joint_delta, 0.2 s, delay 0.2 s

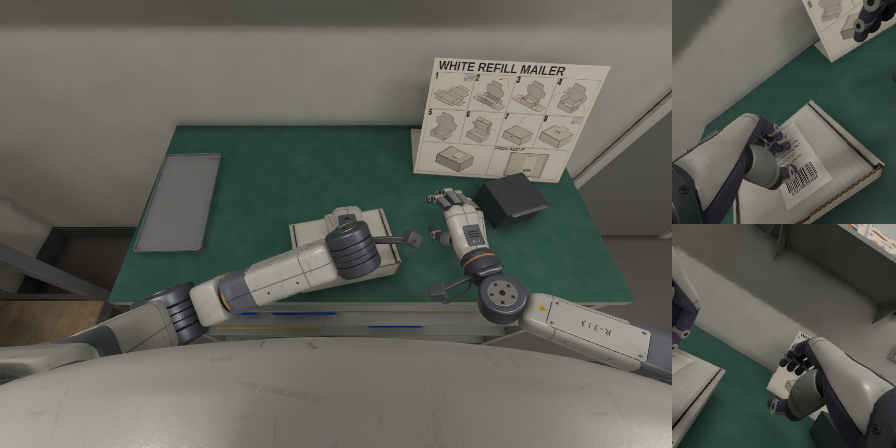R joints 1 63 -53 124 -64 -46 115, 456 -215 938, 69 20 -70, 70 7 71, 50, tips 15 14 124, 21 79 125, 4 80 125, -13 80 122, -28 81 109. L joints 26 11 -68 112 -10 -98 73, 421 -37 890, 5 -3 -100, -99 -9 -5, 26, tips 15 -27 125, 21 -66 126, 3 -71 127, -12 -66 122, -27 -68 109. Torso joints 790. Base. Head 0 60. Camera 117 -1 1485, 50 0 -87, 0 -100 0

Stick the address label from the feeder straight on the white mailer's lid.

R499501502498500500503499t500501500i500500500r500500500 L496501502497508502500495t500500500i500500500m501510497r500499500l500499500 B500500500
